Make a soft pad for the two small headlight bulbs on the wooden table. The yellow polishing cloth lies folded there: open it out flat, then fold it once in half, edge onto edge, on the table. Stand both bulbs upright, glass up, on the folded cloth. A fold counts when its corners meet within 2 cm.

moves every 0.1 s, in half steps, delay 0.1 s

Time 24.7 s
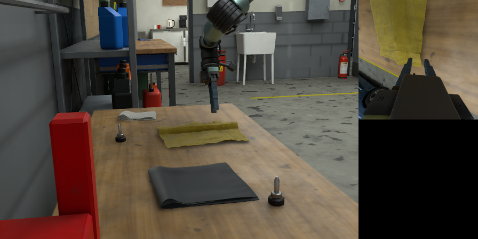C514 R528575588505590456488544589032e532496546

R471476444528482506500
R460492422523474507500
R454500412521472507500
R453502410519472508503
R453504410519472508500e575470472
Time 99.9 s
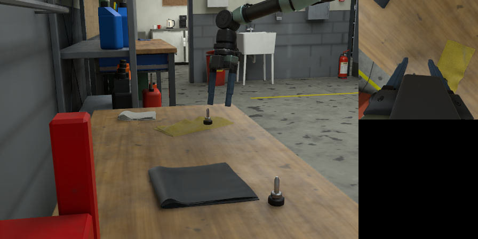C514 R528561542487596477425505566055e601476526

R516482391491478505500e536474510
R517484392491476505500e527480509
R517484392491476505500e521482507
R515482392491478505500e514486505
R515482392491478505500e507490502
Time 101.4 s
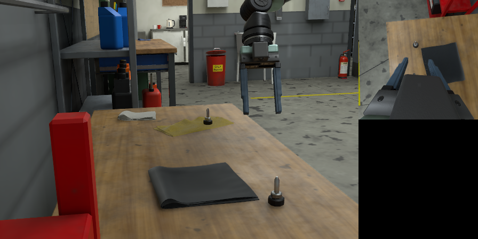C514 R543547452499586449400502505055e603468525

R511490436494486502500
R506494462496492501500
R502498486
hold
hold
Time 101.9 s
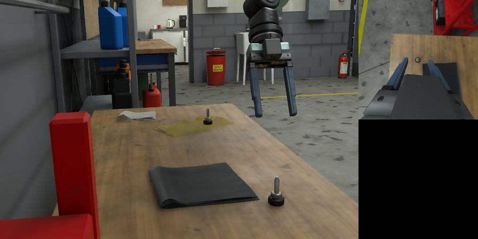C514 R546544437503584445400500494055e595469523

hold
R500504500
R500516500e500514500
R500532500e500532500
R500544500e500542500
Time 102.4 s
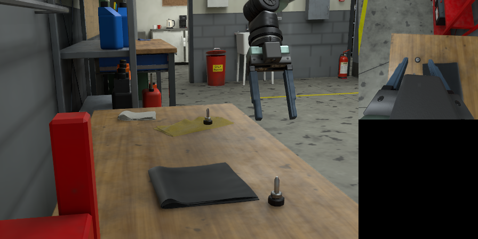C514 R546547437503584445400500494055e595471523

R500548500e499544498
R500550500e498548501
R500538500e500538500
R500536500e500536500
R500534500e500536500
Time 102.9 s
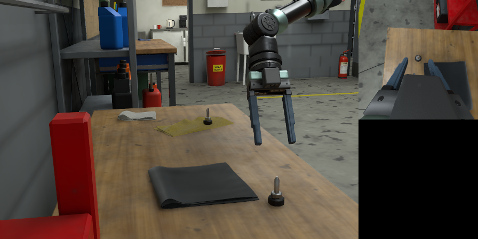C514 R546559437503583445400500494055e595483523

R500532500e500532500
R500530500e500530497
R500526500e502532499
R500516500e503522500
R500504500
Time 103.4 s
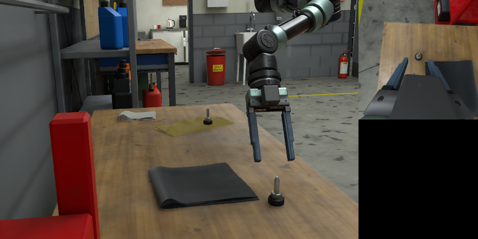C514 R546568437503583445400500494055e595492523

hold
hold
hold
R499514486
R499528473500498500494
R499544470
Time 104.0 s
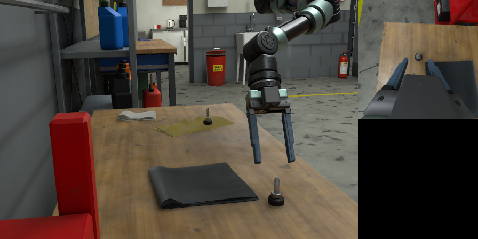C514 R546569436503583445400500494055e594494523

R499552473500500500491
R499552483
R500548490
R501536494
R500522500
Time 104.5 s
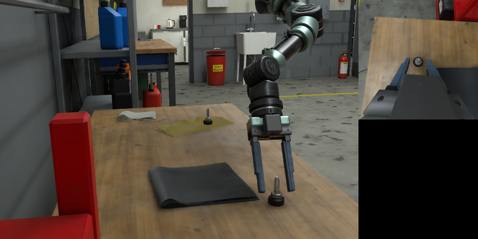C514 R545582430503584445400500494046e584503523

R500510500
R500504500500500500497
hold
R500500500500500500483
hold
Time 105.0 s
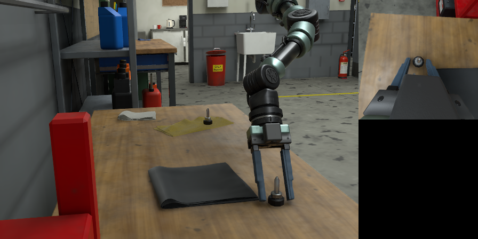C514 R545585430503584445400500494043e582505523

hold
hold
R500500500500500500495
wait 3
R500478500
R498454504e521468491
R493440523500502500500e542454492
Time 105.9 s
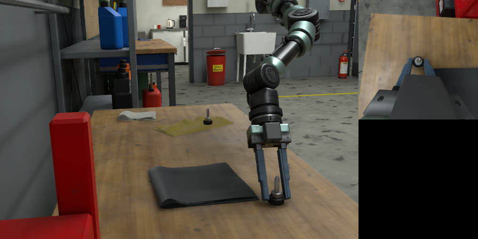C514 R545583429503584445400500494031e583504523

R487438548500504500500
R479460574502506499500
R471484593503510500500
R466498600501510502500e543484510
R466500600500510500500e532486508
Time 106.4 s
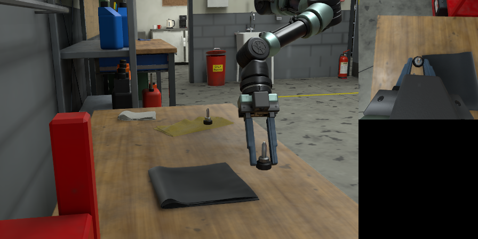C514 R541571445500584445400500499031e597494524

R468502601502510499500e523494507
R469502600502510499500e518500506
R468500599500510500500e511500504
R466500600500510500500e504504502
R469500600500510500500e497504500
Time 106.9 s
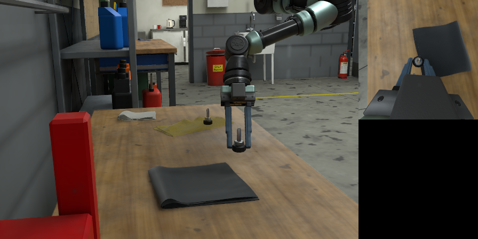C514 R532571473495584445400500509031e604492526

R469500600501510502500e490504497
R468500599502510499500
R468502599502510499500
R466500600500510500500e469520493
R468500601500510500500e460516491
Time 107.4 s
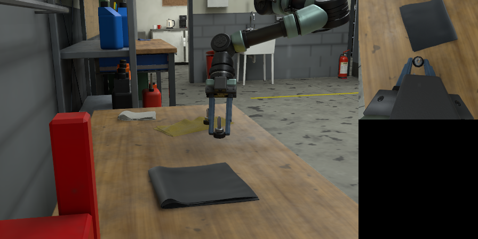C514 R523571501490584446402500518031e601495525

R469500600500510500500e451522493
R469502600500510500500e444528493
R468500599500510500500e434530496
R468500599502510499500e429534500
R468500601502510499500e419540507
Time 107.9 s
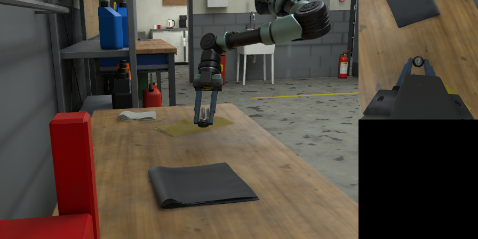C514 R514571529484583447404500528031e586502523

R468500601500510500500e411540513
R469500600500510500500e400524518
R470502597500510500500e385494519
R470506595501510502500e377474525
R472514585502508499500e383468533
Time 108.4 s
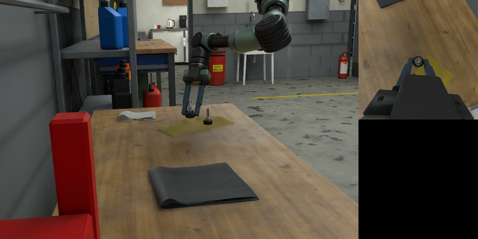C514 R505571557480583449407500537031e559508527

R482528558502506499500e419482533
R489544531e460504524
R497548512e487516513
R501544504
R500530500
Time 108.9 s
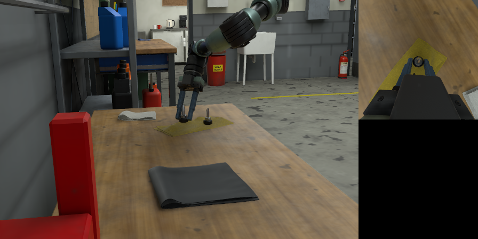C514 R501580570478584450409500541031e540506534

R498518501
R500508500
hold
hold
R500500500
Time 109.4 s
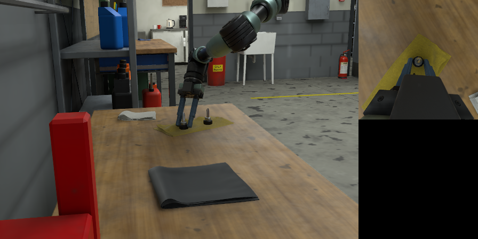C514 R501584570478584450409500541031e540509535

R500500500500500500513
hold
hold
hold
R500498500500500500505
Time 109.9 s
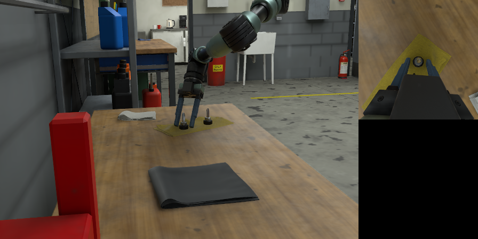C514 R501584570478584450409500541044e540509535

R500486500
R500470500500500500504
R500454500
R498438501500500500503e494466492
R495426504503500498500e483434491
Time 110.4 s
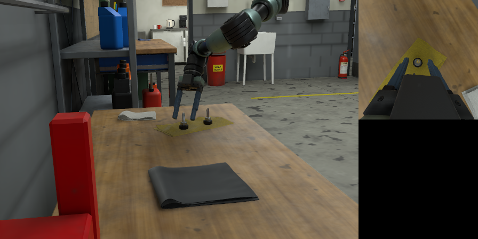C514 R501576571478584451409500541056e541506533

R489418506508500497500e479406493
R485420510512500496500e489410496
R482428509513500495500e499422493
R484446505511500494500
R488464504508500497500e506474498
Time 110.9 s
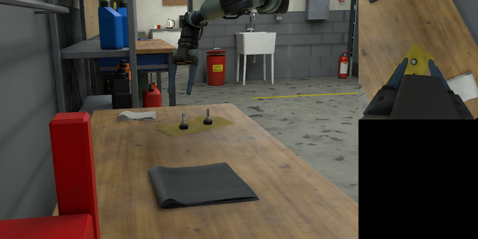C514 R497555572480589458409499541056e538485531

R494482502e501486502
hold
hold
hold
hold
hold
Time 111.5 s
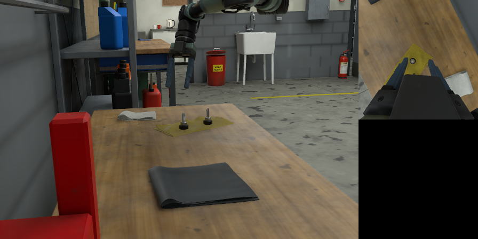C514 R496552573481590460409499541056e539481531

hold
R500500500502500499500
hold
hold
hold
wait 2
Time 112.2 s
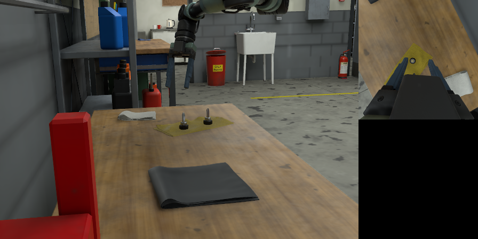C514 R496552573482590461409500541056e539481531

hold
hold
hold
hold
hold
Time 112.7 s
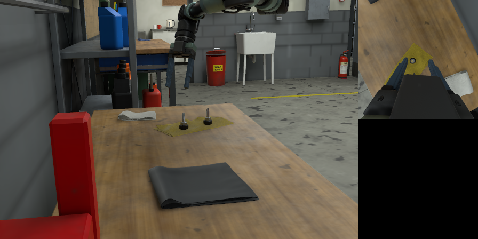C514 R496552573482590461409500541056e539481531

done
